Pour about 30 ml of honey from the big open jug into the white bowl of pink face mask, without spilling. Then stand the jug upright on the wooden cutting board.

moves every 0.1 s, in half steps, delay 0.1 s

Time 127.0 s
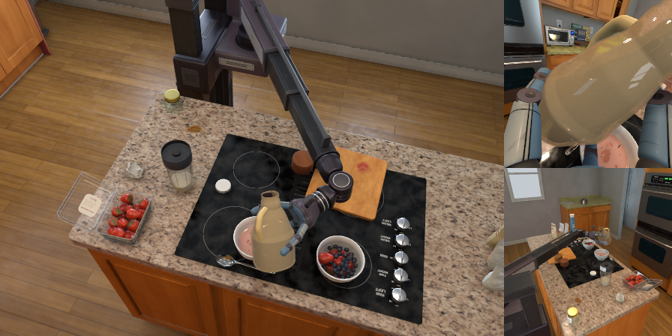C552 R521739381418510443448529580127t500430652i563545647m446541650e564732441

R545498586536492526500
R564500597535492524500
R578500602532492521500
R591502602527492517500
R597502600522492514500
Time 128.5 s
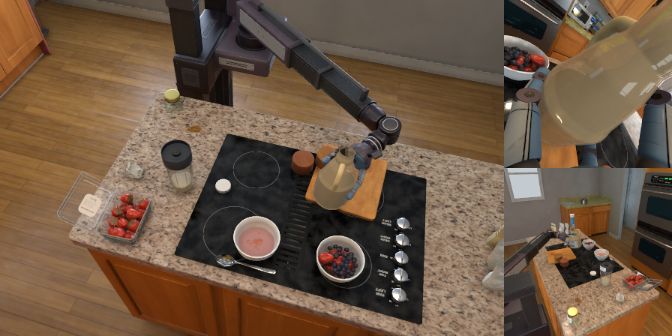C552 R575745434424521438435483574127t500429651i561544647m445539651e607732493

R608524578507496490500
R601524573507496490500
R590522563507498490500
R574518555
R555512542504500495500
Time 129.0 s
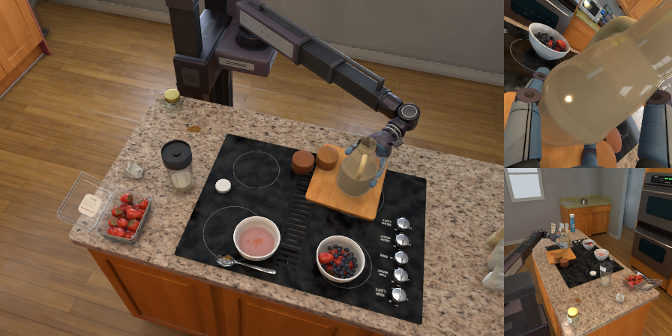C552 R595750447427530438432484571126t500429651i561544647m445538651e622732505

R538508529502498496500
R522502516
hold
R502498503
hold
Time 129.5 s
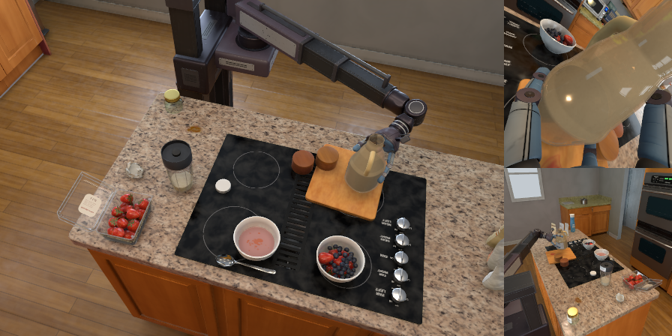C552 R600752451428531438431484571126t500429651i561544647m445538651e626732508

hold
hold
hold
hold
R498498501
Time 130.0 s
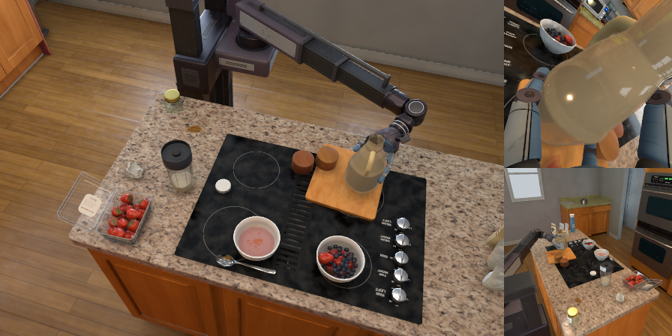C552 R600752451428531438431484571126t500429651i561544647m445538651e626732508

hold
hold
R500498503502500499500
hold
hold
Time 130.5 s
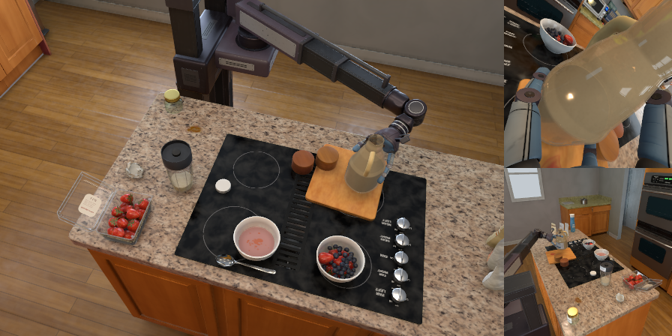C552 R599752451428532438431483571126t500429651i561544647m445538651e626732507

hold
hold
hold
hold
hold
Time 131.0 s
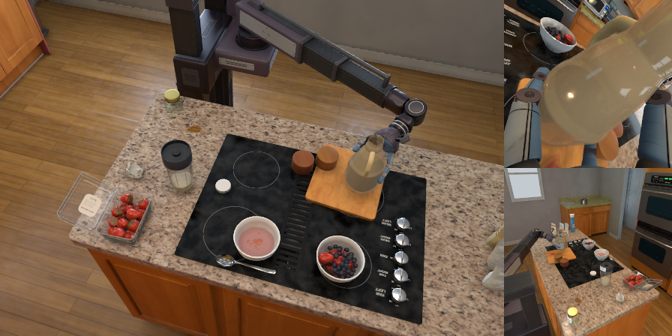C552 R599752451428532438431483571126t500429651i561544647m445538651e626732507

hold
hold
R500506503e503512500
R500522503e501528502
R500542503e500542500
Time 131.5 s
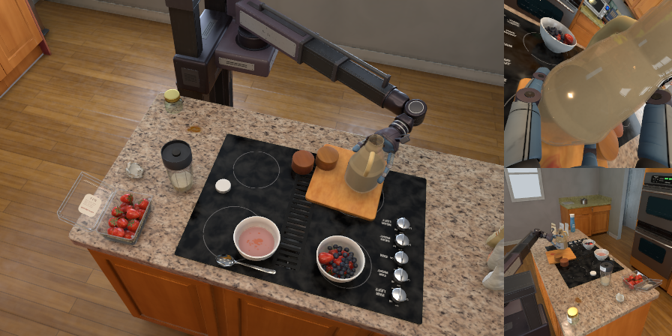C552 R599753451428532438431483571126t500429651i561544647m445538651e626733507

R501556502e502554499
R501560502e502560499
R501552502e503558500
R500534503e500542500
Re500522500
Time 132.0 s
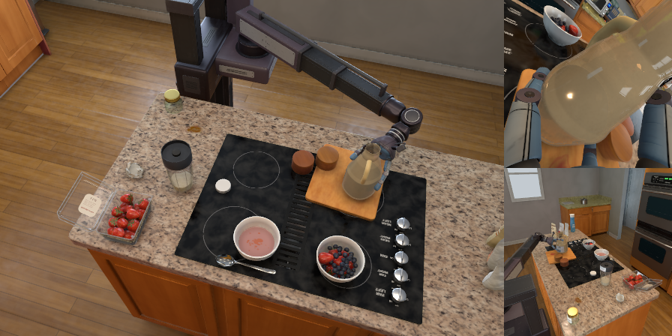C552 R599764451428532438431483571126t500429651i561544647m445538651e626743507

hold
R500498503499500498500
hold
hold
hold
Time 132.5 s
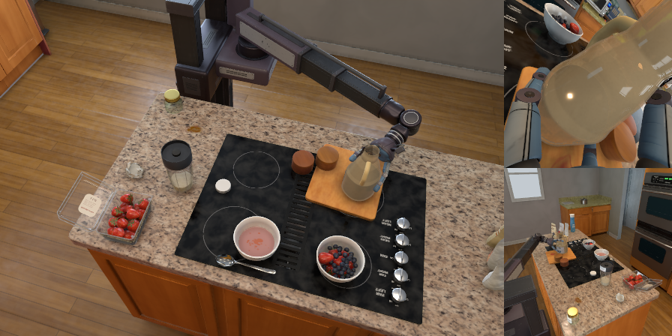C552 R599764451429532438431483571126t500429651i561544647m445538651e626744508

hold
R501500502
R501502502e503508500
R501504502e502512499
R500506503e503514500
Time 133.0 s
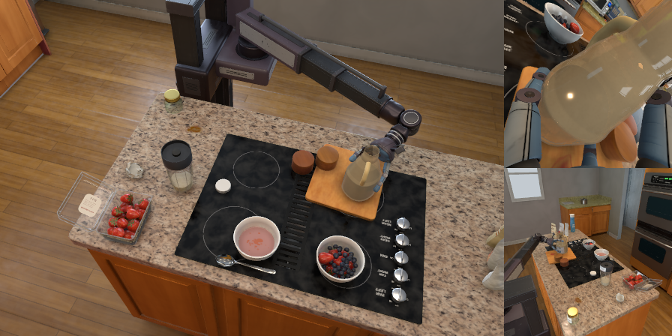C552 R599765451429532438431483571126t500429651i561544647m445538651e626745507

R500508503e501514502
R500508503e501514502
R500510503e503516500
R501494502e501498502
Re498494501
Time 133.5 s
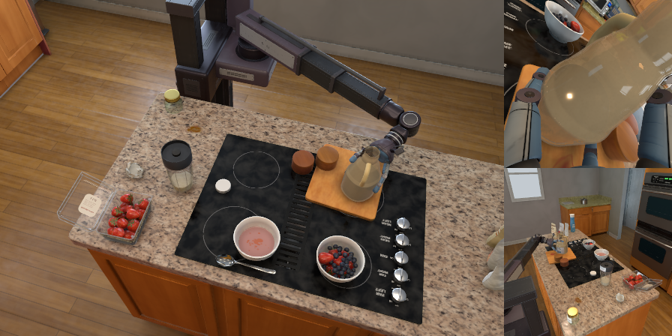C552 R599766451429533438431483571128t500428651i565543647m447541651e626746507

hold
R500490500
hold
Rt500493498i508504498m497502501
Rt500475489i518509492m492506499
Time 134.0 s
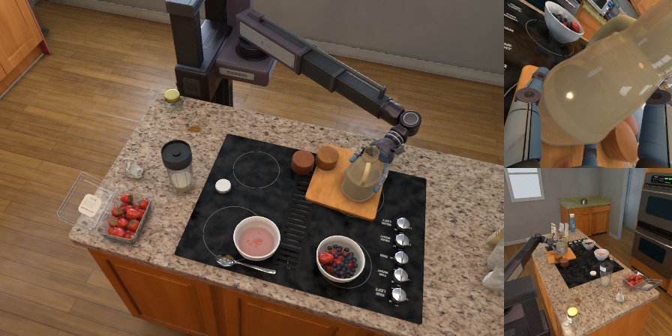C552 R599765451429532438431483571129t500427651i562544647m445539651e626745507

Rt500472485i521509490m491508497
Rt500475485i520509488m486511493
R500506500t500481485i517506489m483507492
Rt500486488i510502494m486501495
R500504500500500500500i505499498m492497497
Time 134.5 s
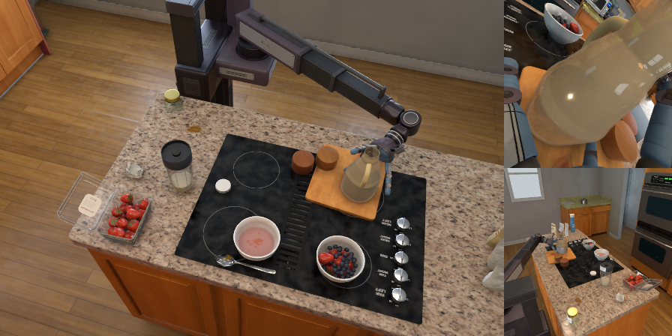C552 R599765451429532438431484571142t500391630i590555633m425549644e626745508

Rt500498496i500497500m497496499
hold
R500500500
hold
Rt500499500i501500500
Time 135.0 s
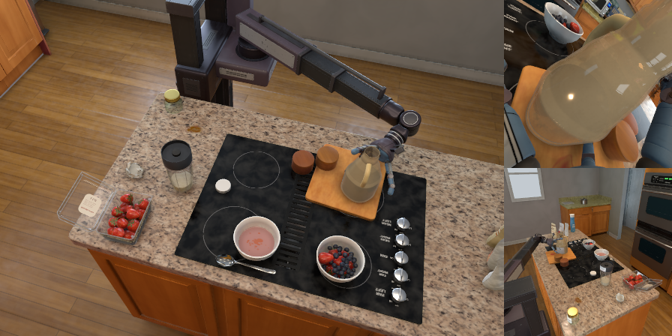C552 R599765451429532438431484571142t500389627i590552633m423545643e626746508

hold
hold
hold
hold
hold
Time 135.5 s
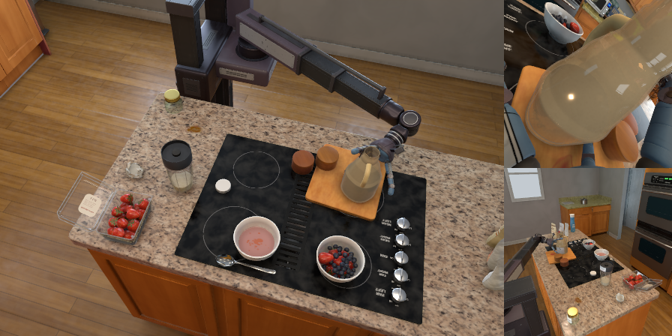C552 R599765451429532438431484571142t500388626i591552634m422545643e626746508

R502500499
hold
hold
hold
R501498512
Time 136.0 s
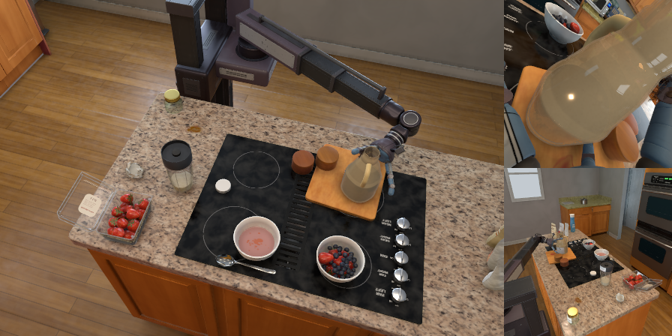C552 R600765451429532438431484571142t500388626i590552634m422545643e626746507

R504498526
R523494545500500503500
R542488558496500505500
R562478566494500509500
R572470569491500511500
